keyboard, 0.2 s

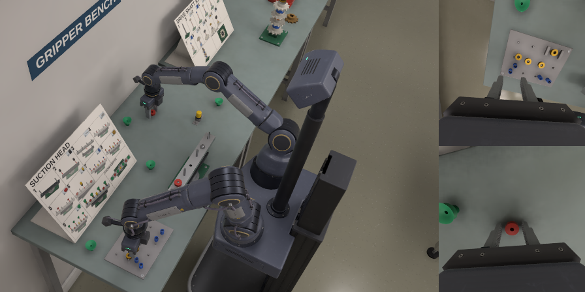R -119 1557 1423, 0 100 1, 52 -1 85, 44. L -110 1439 704, 0 100 0, 26 0 97, 37. Base. Camera 1571, 9 77 63, 99 -12 0

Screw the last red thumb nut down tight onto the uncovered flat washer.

R> d1 s1 x40
